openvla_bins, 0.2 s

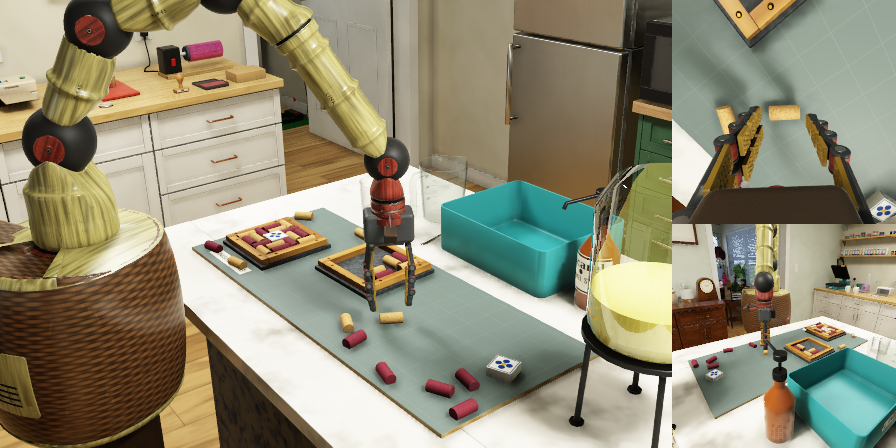R 105 139 1586, 5 92 40, 100 -6 1, 56. Base. Camera 832, -5 -92 -40

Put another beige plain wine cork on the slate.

128 134 131 128 127 128 108 128 128 128
